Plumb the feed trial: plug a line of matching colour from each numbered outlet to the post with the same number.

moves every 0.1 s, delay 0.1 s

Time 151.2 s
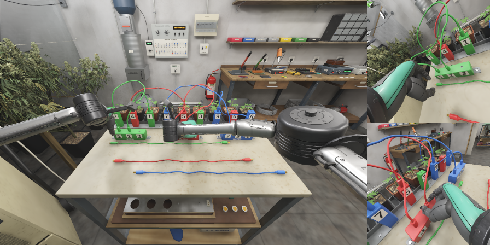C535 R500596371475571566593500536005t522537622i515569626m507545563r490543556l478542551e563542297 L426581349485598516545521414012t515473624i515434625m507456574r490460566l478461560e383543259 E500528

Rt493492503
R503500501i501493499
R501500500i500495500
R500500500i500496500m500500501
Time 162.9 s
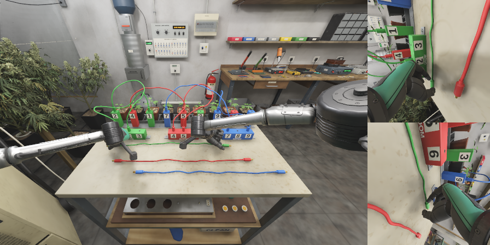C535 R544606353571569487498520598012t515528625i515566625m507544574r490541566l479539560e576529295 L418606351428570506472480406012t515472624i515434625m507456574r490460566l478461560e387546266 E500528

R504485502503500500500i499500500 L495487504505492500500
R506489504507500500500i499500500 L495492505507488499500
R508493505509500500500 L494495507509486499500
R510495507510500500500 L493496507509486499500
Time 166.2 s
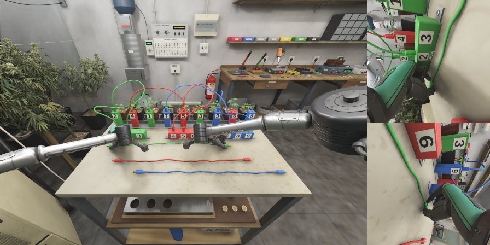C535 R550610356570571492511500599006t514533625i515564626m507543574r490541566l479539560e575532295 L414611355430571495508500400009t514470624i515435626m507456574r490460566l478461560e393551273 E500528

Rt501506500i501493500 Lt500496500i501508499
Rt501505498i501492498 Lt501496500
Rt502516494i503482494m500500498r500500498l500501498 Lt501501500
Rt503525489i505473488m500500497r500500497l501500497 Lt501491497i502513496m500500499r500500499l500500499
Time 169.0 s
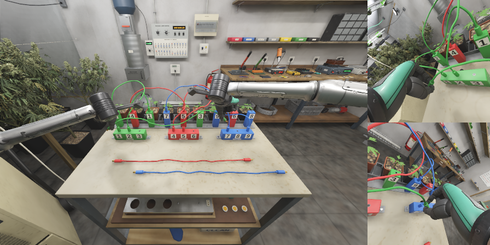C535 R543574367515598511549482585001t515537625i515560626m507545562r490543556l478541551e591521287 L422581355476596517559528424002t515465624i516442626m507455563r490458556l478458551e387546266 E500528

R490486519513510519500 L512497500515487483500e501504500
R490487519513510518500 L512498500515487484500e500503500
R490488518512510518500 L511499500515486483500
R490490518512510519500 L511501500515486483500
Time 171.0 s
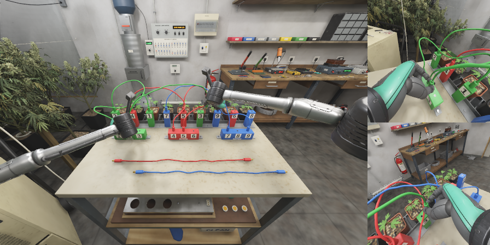C535 R530573394462570560586503551001t515537625i515560626m507545562r490543556l478541551e586534291 L437589367512569572599500484002t515465624i516442626m507455563r490458556l478458551e394559271 E500528

R484507503 L514509507
R490507503 L508508506
R496507503 L503508504
R500505502 L500506502
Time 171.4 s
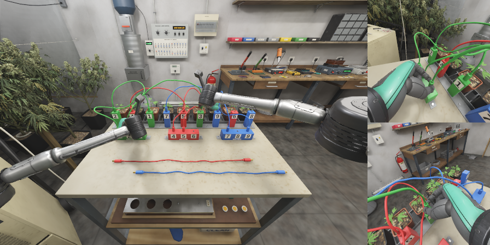C535 R523576395462570560586503551001t515537625i515560626m507545562r490543556l478541551e581535294 L443592370512569572599500484002t515465624i516442626m507455563r490458556l478458551e399561274 E500528

R501502501
hold
hold
R500501500 L499502499
R501502500 L498503500
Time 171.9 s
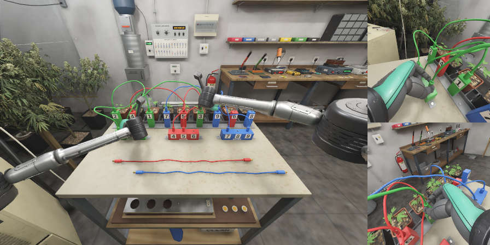C535 R523578395462570560586503551001t515537625i515560626m507545562r490543556l478541551e580536294 L443594370512569572599500484002t515465624i516442626m507455563r490458556l478458551e400562275 E500528

R501503501 L498504500
R501503501 L499503501
R500505500 L500504500
R499506499 L501505500
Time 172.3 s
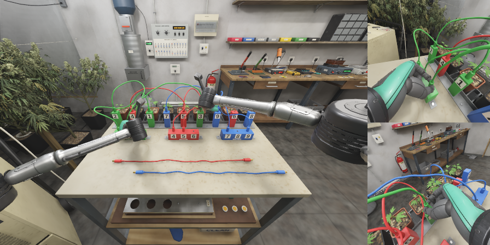C535 R524579396462570560586503551001t515537625i515560626m507545562r490543556l478541551e580537294 L442596370512569572599500484002t515465624i516442626m507455563r490458556l478458551e399563274 E500528

Rt501516494i503483494
Rt501519493i503480493 L500503500
Rt502521492i504478491 Lt502485495i503516494r500499500
Rt502524490i505475489 Lt502482494i503518493
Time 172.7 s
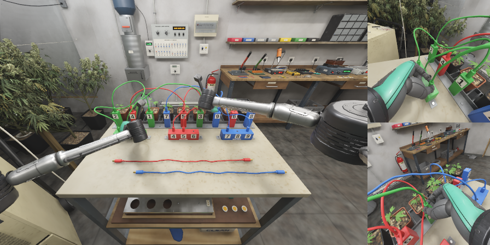C535 R523579396462570560586503551000t516537625i516560626m507545562r490543556l478541551e580537294 L442597371512569572599500484002t515465624i516442625m507455563r490458556l478458551e400563275 E500528

Rt502526489i504473488 Lt503479492i504521491
Rt503529487i504471486 Lt503477491i505523490
Lt503475489i505526488
R500503500t503533484i506467483 Lt504469485i507531484
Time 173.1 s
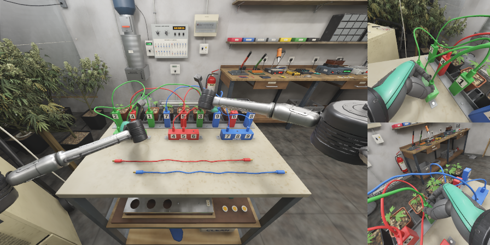C535 R523580396462570560586503551000t516537625i516560626m507545562r490543556l478541551e580537294 L442597370512569572599500484001t515465624i516442625m507455563r490457556l478458551e400563275 E500528

R499504500t505537480i508463479 L500503501t505465482i508535480
R498506499t505538479 L500505501i508536479
R497509499i508462478 L501508501t505465482
R497512499 L501510501t504465482
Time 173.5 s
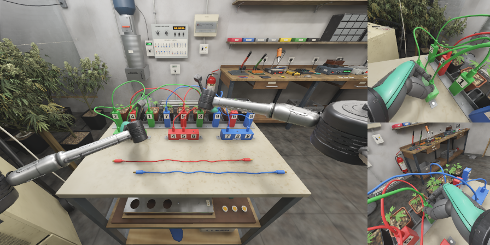C535 R523580396462570561586503551000t516538624i516560626m507545562r490543556l478541551e580537295 L442597371512569572599500484000t516464623i516442625m507455563r490457556l478458551e400563275 E500528

R497513500 L501511502
R497513500 L501511502
R497513501
L501508501
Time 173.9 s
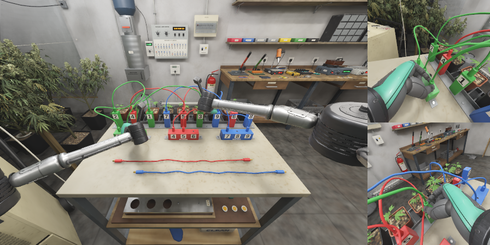C535 R523581396462569561586502551000t516539624i516560626m507545562r490543556l478541551e579538295 L442599371511568572599501484000t516464623i516442625m507455563r490457556l478458551e400564275 E500528

hold
hold
hold
hold
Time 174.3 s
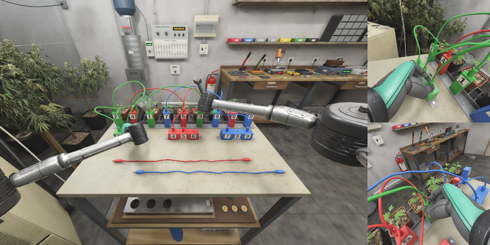C535 R523581396462569562586502551000t517539624i516561626m507545562r490543556l478541551e579538295 L442599371511568573599501484000t516464623i516442625m507455563r490457556l478458551e400565275 E500528

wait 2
R496512501 L500504501
R495512501 L499500500e498495501
R494513501 L499498500
R493514500 L500498500
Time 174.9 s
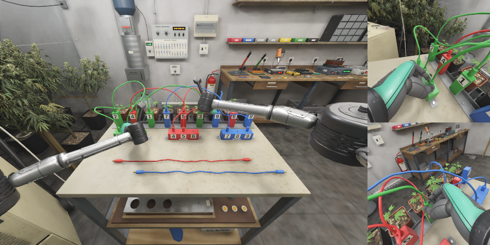C535 R523581396462569562586502551000t517539624i516561626m507545562r490543556l478541551e579538295 L442599371512568572599500484000t516464624i516442625m507455563r490457556l478458551e400564275 E500528

R496514500 L500498500
R499510501
R498510501
R497510500
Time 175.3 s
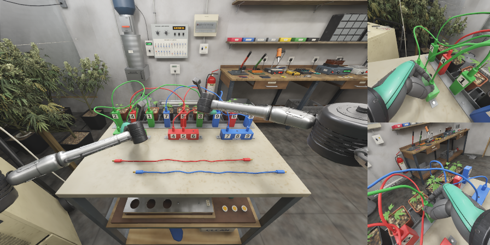C535 R523582396462569561586502551000t517540624i516561626m507545562r490543556l478541551e579539295 L442598371512569572599500484000t515464624i516442625m507455563r490457556l478458551e400563275 E500528

hold
hold
hold
hold
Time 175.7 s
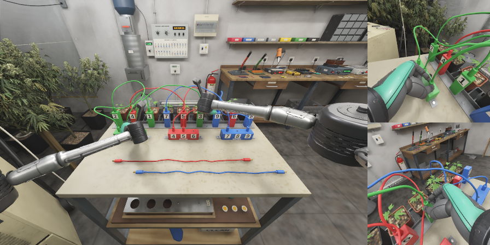C535 R523582396462569561586502551000t517540624i516562626m507545562r490543556l478541551e579539295 L442598371512569572599500484000t515464624i516442625m507455563r490457556l478458551e400563275 E500528

hold
R498511499 L499499500
R498511498 L499500499
R497511499
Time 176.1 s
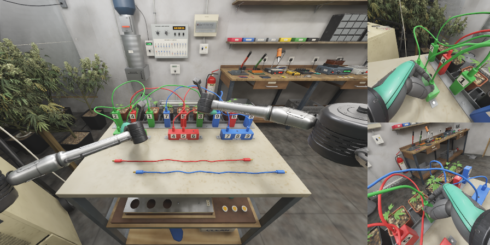C535 R523582396462569561586502551000t517540624i516562626m507545562r490543556l478541551e579539295 L442598371512569572599500484000t515464624i516442625m507455563r490457556l478458551e400563275 E500528

R495511500
hold
R497510500
R499504500
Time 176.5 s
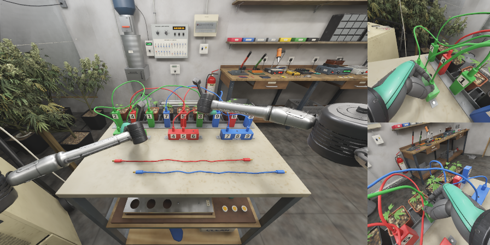C535 R523582396462569561586502551000t517540624i516562626m507545562r490543556l478541551e579539295 L442598371512569572599500484000t516464624i516442625m507455563r490457556l478458551e399563275 E500528

R500499501
R500498501
R500497500
R500497500500500500500
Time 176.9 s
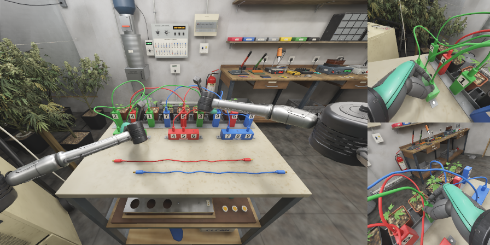C535 R523582395462570560586502551000t516540624i515561626m507545562r490543556l478541551e579538294 L442598370512569572599500484000t516464624i516443625m507455563r490457556l478458551e399563274 E500528

Rt504530485i507466483l500501500
Ri507466484 L499500499
Rt504533483i507463481
Rt505534482i508462480 Lt502472488i506529486
R500499500t503525488i505471486m500500502r500499502l501499502 Lt501490497i502510497
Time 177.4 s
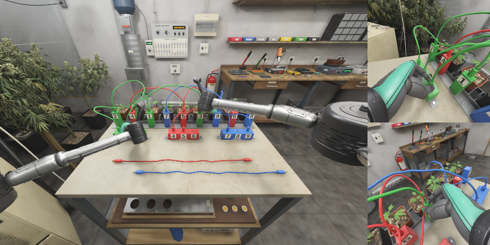C535 R523581395462570560586502551000t515539624i516561626m507545562r490543556l478542551e579538294 L442598370512569572599500484000t516464624i516443625m507455563r490457556l478458551e399563274 E500528

R500500500t501505497i502490496m500499507r500498507l500499503 Lt500501500i500499500
Rt500491500i500503499m499500507r500498506l501497507 Lt500501500i500499500
Rt499489500i498506499m499499509r500499507l500499504 Lt500501500i500498500
Rt500489501 Lt500501499i500498499
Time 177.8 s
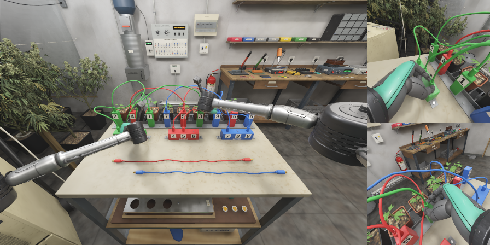C535 R523582396462570560586502551002t515536624i516561625m507544568r490541561l478541554e579538294 L442598370512569572599500484004t516467624i516441626m507455563r490457556l478458551e399563274 E500528

R500499498r500500502l500500502 L499498499t500505499i499495499m500500502r500501501l500501501
R504494493t500495500r500500502 L499493493t499506500i499495500r500502504
R508487487t500498500 L498486486t499504501m500501507l501502505
R511481480t500501500l501500501 L497480479m500501504r500501507l501501504
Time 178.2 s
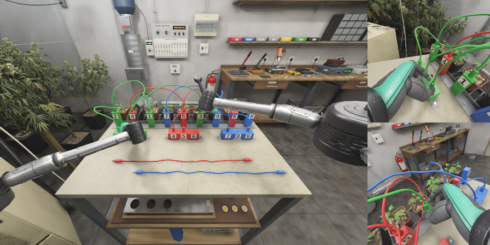C535 R524580394462570560586502551015t515525624i515566625m506543574r490540566l478540558e581537294 L442597368512569572599500484012t515472624i515435625m507455565r490459559l478459552e399563273 E500528

R514478474499499499500t500503500i500500501 L495476475499500501500m499501507
R515479466497497495500 L496477475496503505500m499500505r500500504l501502503
R517482459494495490500l500499501 L496478477493506508500m499500505r500500502l501501503
R517485454493493488500e529482480 L496478477490509512500m500500502r500500502
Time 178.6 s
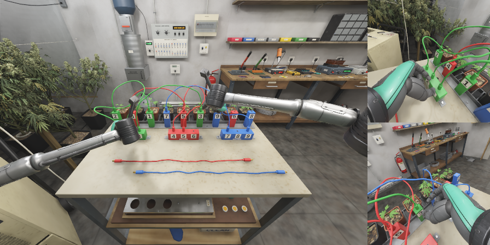C535 R530572383464573558585500553013t515527624i515567626m506543574r490540566l479540559e591533289 L440588359511572569598504481012t515473624i515434626m506457572r490460565l479461557e393560270 E500528

R518487452492492487500e529482478 L495477476488511514500m500500501e487481492
R521492451492491486500 L494482476487512515500m500500501l500500501e488481492
R523496454491491484500 L494488479486513516500l500500501
R520502466489490482500 L496495485485514517500
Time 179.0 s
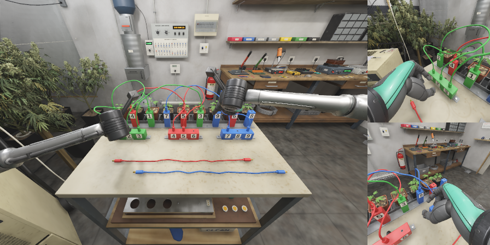C535 R538567363473584547577490563012t515528624i515567626m506543574r490540566l479539560e603526280 L438580349506584555592517464012t515473624i515434626m506457574r490460566l479461559e388552266 E500528

R514506479488489480500 L497499492485514518500
R511510488487488479500 L498502496485513518500
R512512491488487478500 L498504496485513517500
R513514492488487479500 L498504496485514517500
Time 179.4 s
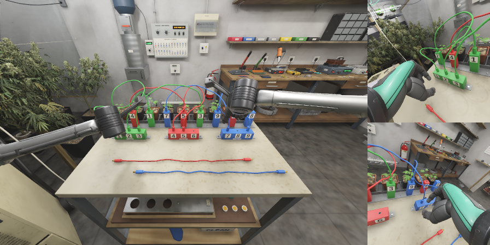C535 R545570354492595530562481576012t515528624i515567626m506543574r490540566l479539560e607524276 L436580344493593536577528442012t515473624i515434626m506457574r490460566l479461559e387549265 E500528

R514516491488488479500 L498505495486514517500
R514517492488488479500 L499506495486514518500
R513518493488488479500 L498509496485514518500e502494504
R513519493488488479500 L498509497485514517500e502493504
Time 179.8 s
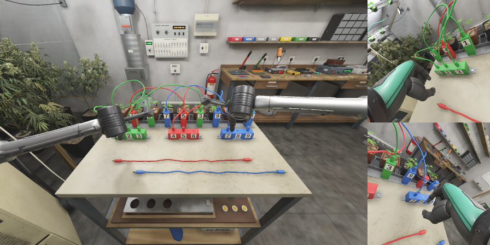C535 R551576350514598517544479587012t515528624i515567626m506543574r490540566l479539560e606523276 L435582342478595521559530425012t515473624i515434626m506457574r490460566l479461559e388547267 E500528

R513518493489488479500 L499508497485514517500
R513518492489488479500 L499508496485514517500
R512518491489488479500 L499508496486513517500
R512519490489488481500 L499509496486513517500
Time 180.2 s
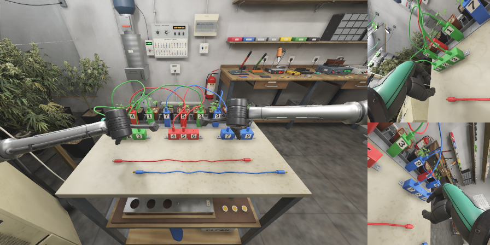C535 R557584347541591506522484596012t515528624i515567626m506543574r490540566l479539560e604522278 L434585340458591507535523409012t515473624i515434626m506457574r490460566l479461559e389545269 E500528

R513521488490490483500 L499511495486513517500
R514523486492491485500 L498518492487512515500
R514524483493493487500e500503501 L497525489489511513500
R512522484494494490500e500501500 L497527488490510511500
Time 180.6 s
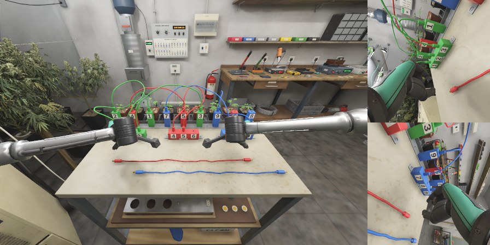C535 R564592342562578502505494600012t515528624i515567626m506543574r490540566l479539560e603523279 L432590338439579500514510402012t515473624i515434626m506457574r490460566l479461559e391545271 E500528

R509518487496495492500e499501501 L497523490492508509500
R505510492498497495500e501502500 L499513494496504505500
L500506497498501502500
hold
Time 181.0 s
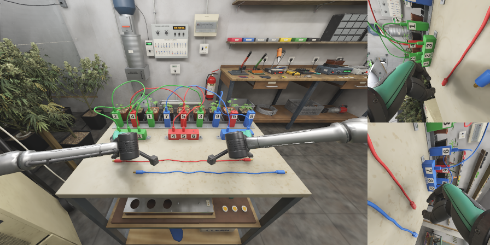C535 R568599337571570502497500600012t515528624i515567626m506543574r490540566l479539560e603524280 L431599334429571498503500400012t515473624i515434626m506457574r490460566l479461559e391548271 E500528

hold
hold
hold
R500510497 L499511499
R499521495499500500500 L499522498
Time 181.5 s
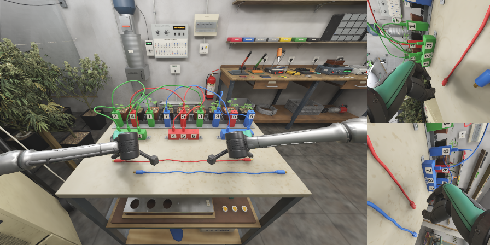C535 R568599337571570502497500600012t515528624i515567626m506543574r490540566l479539560e603524280 L431599334429570498503500400012t515473624i515434626m506457574r490460566l479461559e391548271 E500528

R499525496 L500527498
R499520498 L500521500e502505501
R500515499 L500516500e501503501
R500511499 L500511500501500499500e501502501
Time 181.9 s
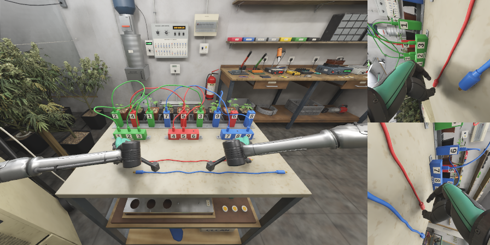C535 R568607336571570501497501600012t515528624i515567626m506543574r490540566l479539560e602528282 L431608333429570498503500400012t515473624i515434626m506457574r490460566l479461559e392551271 E500528

R500507499 L500507499
R500502500 L500502500
Ri500499499 Lt501500500
Lt502500500
